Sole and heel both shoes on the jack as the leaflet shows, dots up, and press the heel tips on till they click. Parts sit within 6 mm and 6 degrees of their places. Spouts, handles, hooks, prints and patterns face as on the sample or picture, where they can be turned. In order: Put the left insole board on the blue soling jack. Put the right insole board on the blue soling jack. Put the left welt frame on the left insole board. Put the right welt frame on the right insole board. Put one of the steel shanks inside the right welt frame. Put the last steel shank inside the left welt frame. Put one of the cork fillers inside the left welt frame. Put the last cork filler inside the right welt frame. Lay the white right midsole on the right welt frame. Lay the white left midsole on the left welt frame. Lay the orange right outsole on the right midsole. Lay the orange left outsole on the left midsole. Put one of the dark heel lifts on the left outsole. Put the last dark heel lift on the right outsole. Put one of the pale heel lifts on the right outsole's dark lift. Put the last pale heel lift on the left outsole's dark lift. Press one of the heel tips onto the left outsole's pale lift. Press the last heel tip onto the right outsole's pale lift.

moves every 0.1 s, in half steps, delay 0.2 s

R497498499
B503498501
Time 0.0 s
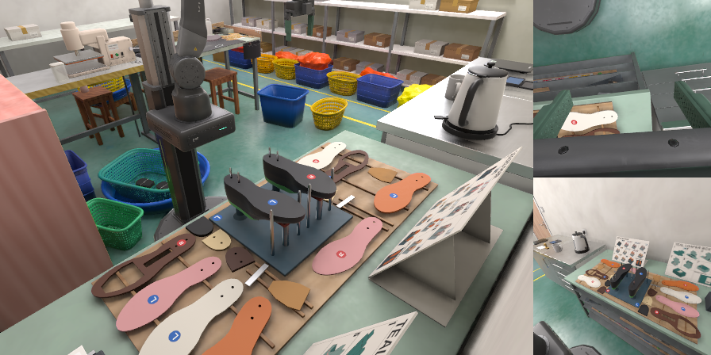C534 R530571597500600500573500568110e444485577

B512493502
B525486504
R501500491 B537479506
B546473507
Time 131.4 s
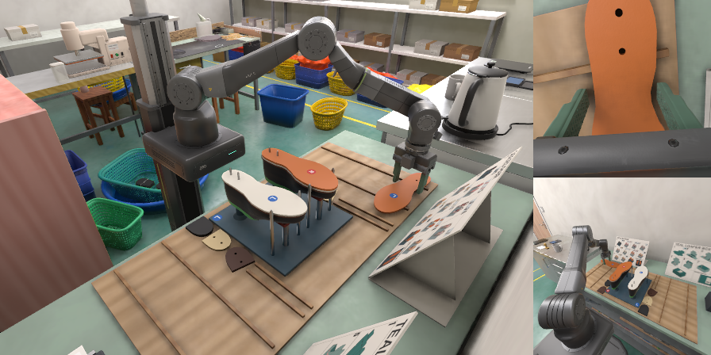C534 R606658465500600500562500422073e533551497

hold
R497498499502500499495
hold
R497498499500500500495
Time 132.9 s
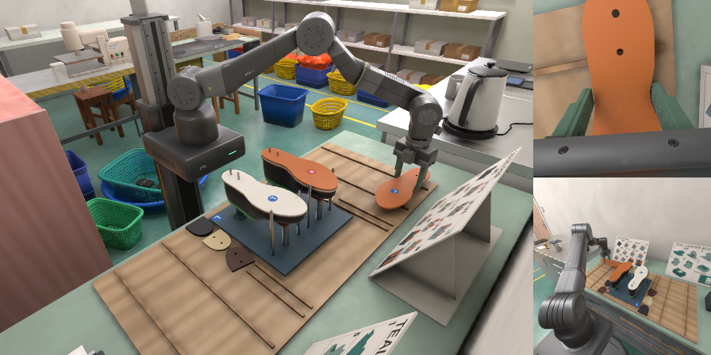C534 R605648465500600500564500423062e529542497

R421406473500470500500
R408420467500464500500
R396434463498460501500
R389446462499458503500
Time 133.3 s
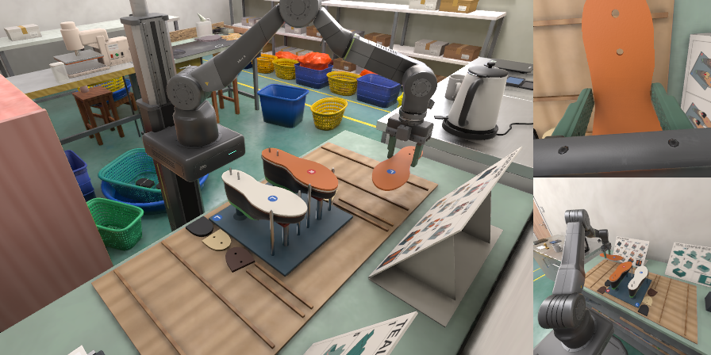C534 R591628460500600500577500437062e515522495

R386458461501456502500
R385466459501454502500
R383472460498454501500
R381478459498454501500
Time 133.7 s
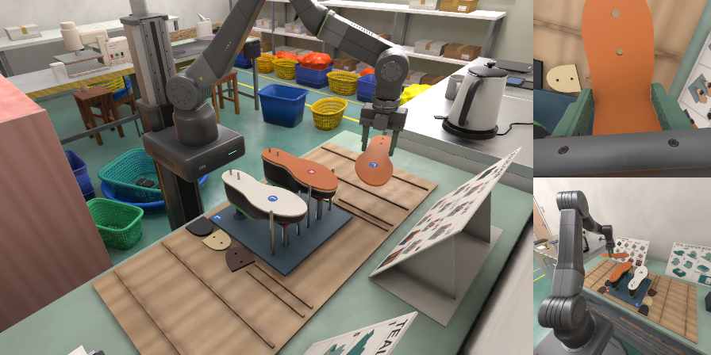C534 R568617452500600500594500465062e499507492

R381484459501454502500
R383488458501452502500
R381492459498452501500
R381496459498452501500
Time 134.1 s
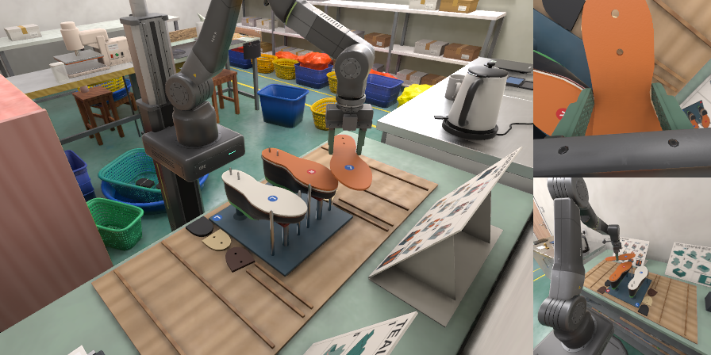C534 R543613443500600501600500499062e484498490

R381498459498454501500
R381500459499454503500
R381502460498452501500
R384504462500452500500
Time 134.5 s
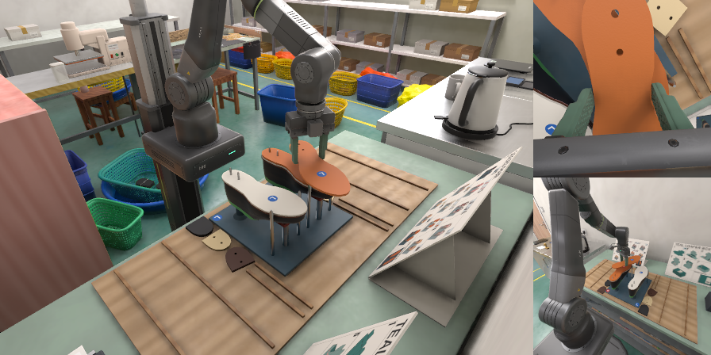C534 R518613434500600500594500533062e472493488

R393506462500456500500
R405506466499462503500
R430504476499472503500
R456502485498482501500
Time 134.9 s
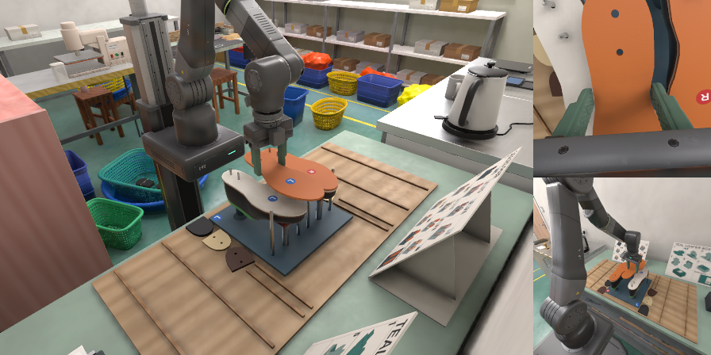C534 R494614426500600500578499563062e462491484

R480500493
R494498500
hold
R501498502
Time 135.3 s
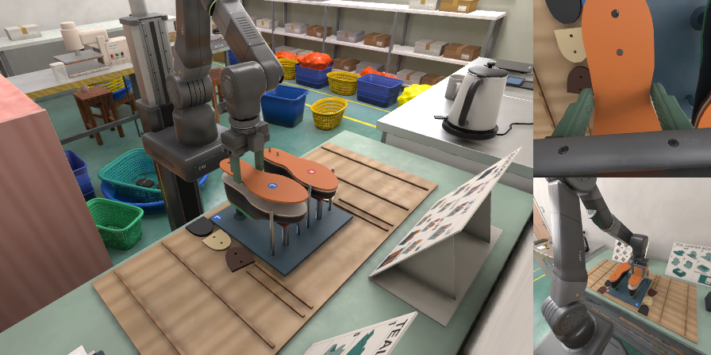C534 R486615423500600500570500571062e460490483

hold
hold
R501500502
hold
hold
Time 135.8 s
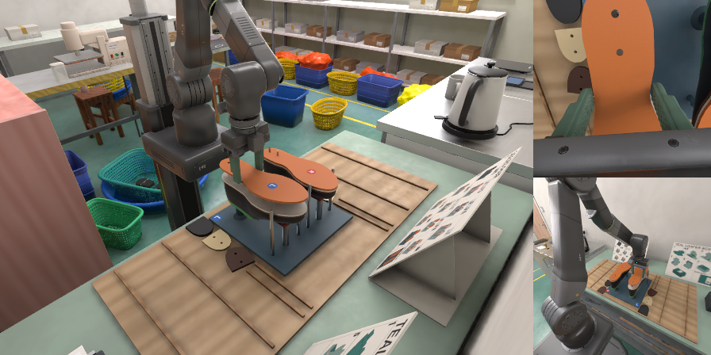C534 R486615423500600500571501571062e460491483

hold
R500508504500502500500
R500518504499504498500
R499522503499504498500
R499522503
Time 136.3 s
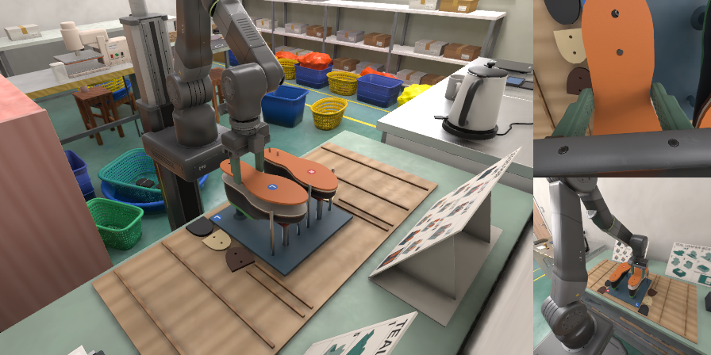C534 R486617423500600500572500570062e461491482

R499522503
R499522503
R500516500
R500508500
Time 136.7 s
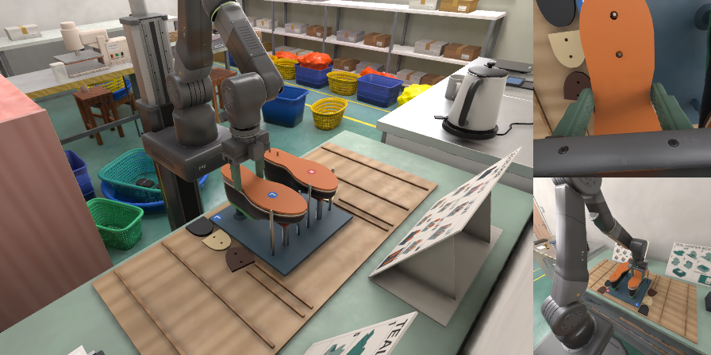C534 R486622423501600499572500569062e463493479

hold
hold
R500502500500500500510
R500502500500500500509
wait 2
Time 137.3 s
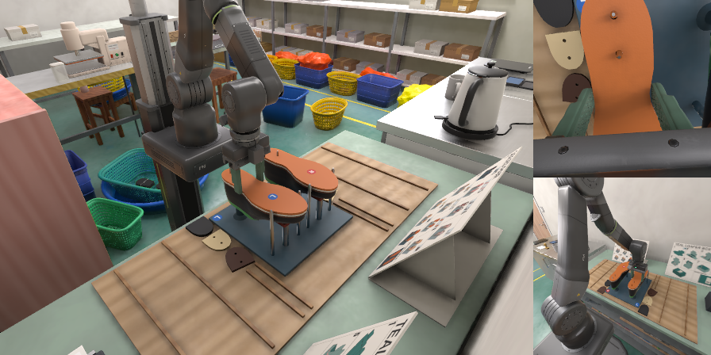C534 R486623423500600499572500569062e464493479

hold
hold
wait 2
R498484501500498500503
R499466498500496500500
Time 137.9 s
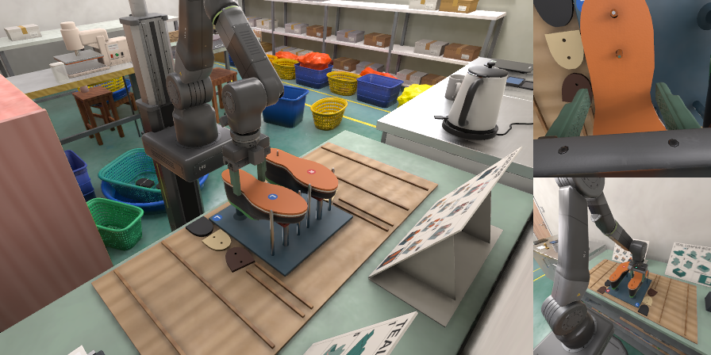C534 R486624423500600500572500569071e464493478

R497444493498486501500
R494432485497474499500
R492434473497458497500
R491446461498442494500
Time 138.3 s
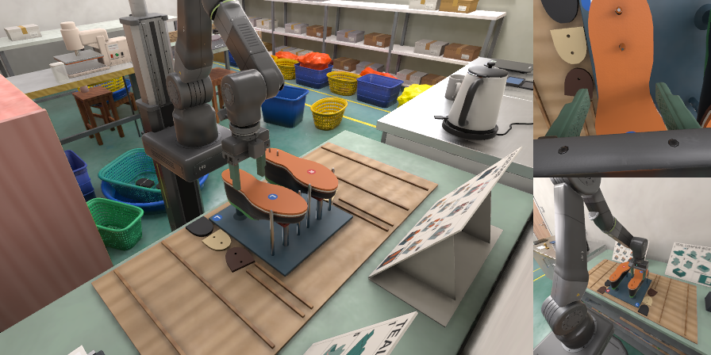C534 R486615422500600499567501574074e459490483

R490468452498432494500
R489490451497428493500
R489514451499426492500
R488534453499426492500
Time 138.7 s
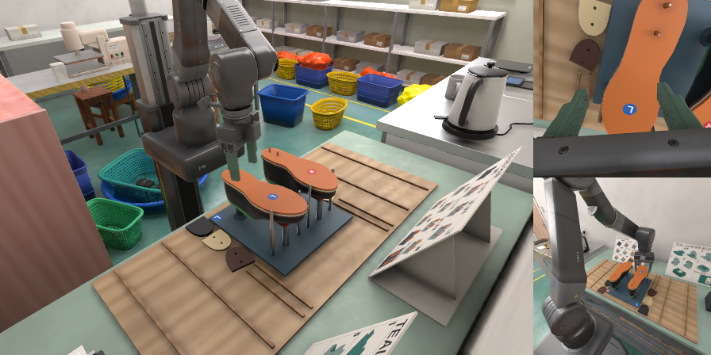C534 R484606413505600498530500596074e456490482

R489562455500428494500
R488584459500432494500
R491604467500444496500
R492612475500458496500
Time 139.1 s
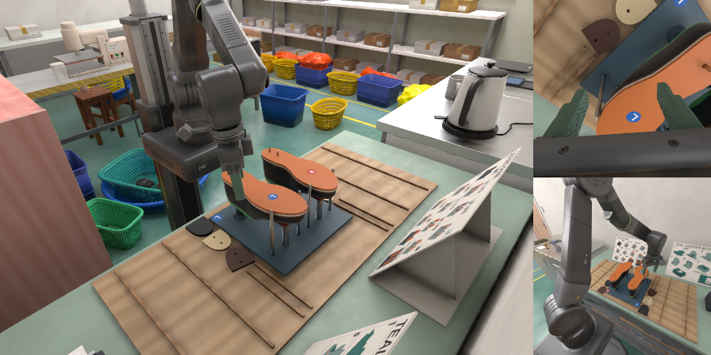C534 R482616403511599503477500597074e459497467

R496610484501472497500
R495598493499484498500
R497572499
R499544503
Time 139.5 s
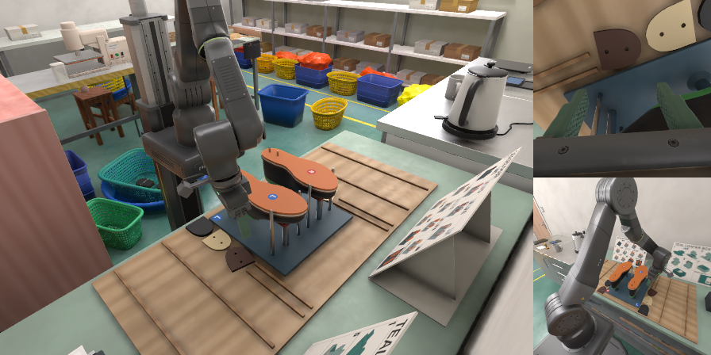C534 R480639397512599508450499587074e465510450

R501518502
hold
R501498502
hold
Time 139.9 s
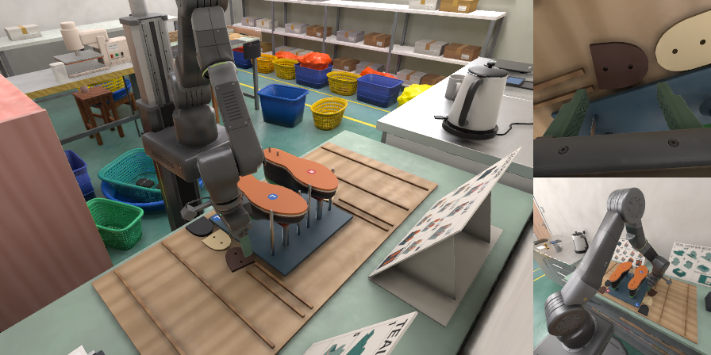C534 R480648397512599507449500586074e466514447

hold
hold
R499518503500498500500
R499538503
R499548503
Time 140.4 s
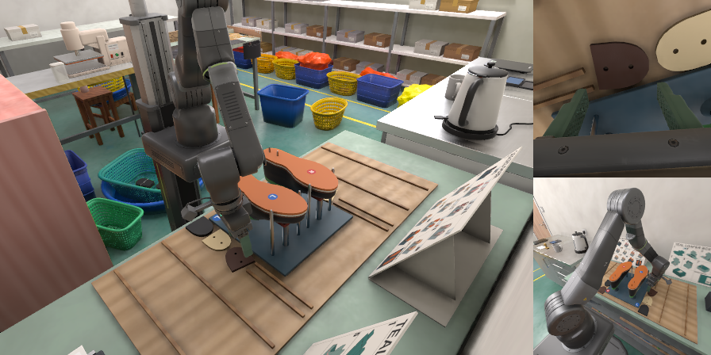C534 R480649397512599507449500586074e467515446

R499544503
R499528503
R501512502
hold
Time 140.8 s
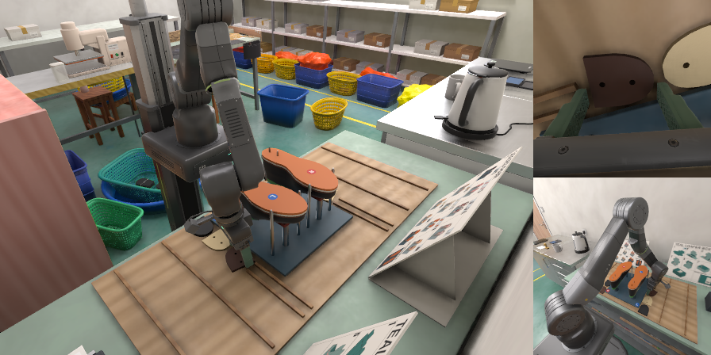C534 R480658397512599507449500586074e469520441

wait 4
R499498503500500500497
hold
hold
hold
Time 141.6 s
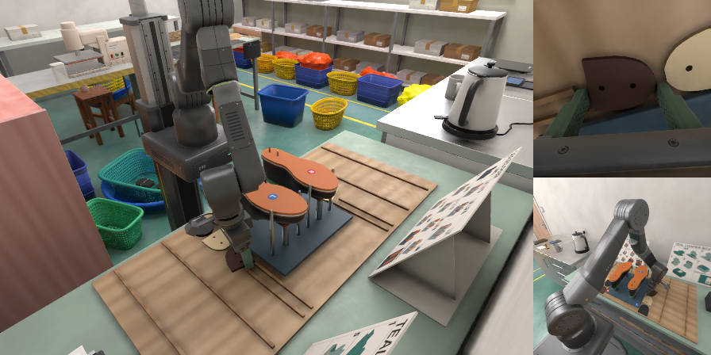C534 R480659397512599507449500586074e469521441

R501500502500500500497
hold
R501498502500500500497
hold
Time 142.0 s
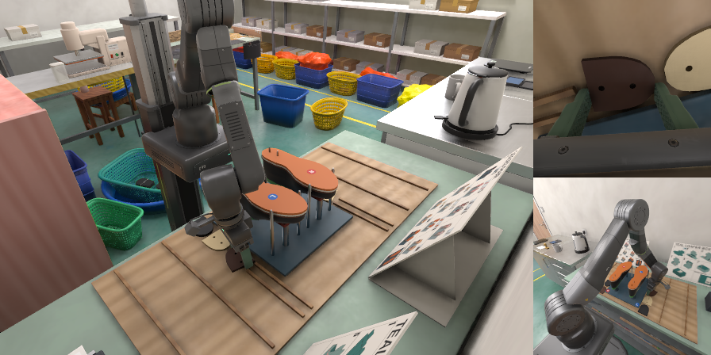C534 R480659397512599507449500586068e469521441

R499498503500500500497
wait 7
R501482502
R499460503
R500430504
